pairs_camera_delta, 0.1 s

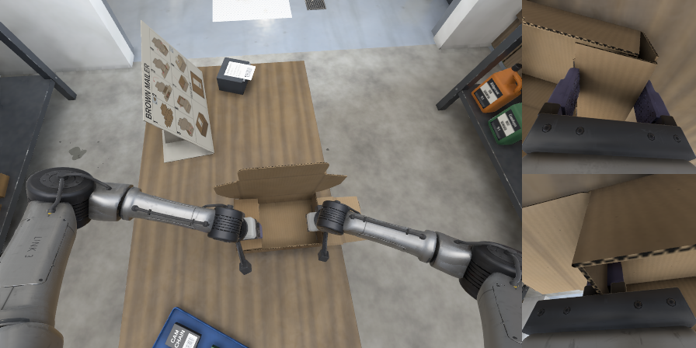R 188 165 789, -1 29 96, -100 6 -3, 3. L -44 180 717, 23 34 91, -97 16 18, 72. Base. Head 3 68. Camera 1619, 0 -38 -93

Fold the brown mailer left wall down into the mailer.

R: position x=+0 y=+2 z=+5 rotation rx=+0.1 ry=+0.3 rz=+0.1 grip=-2 | L: position x=-2 y=+0 z=+0 rotation rx=+0.1 ry=+0.0 rz=+0.0 grip=-22 | base forward=+0 left=+0 turn_left=+0.0
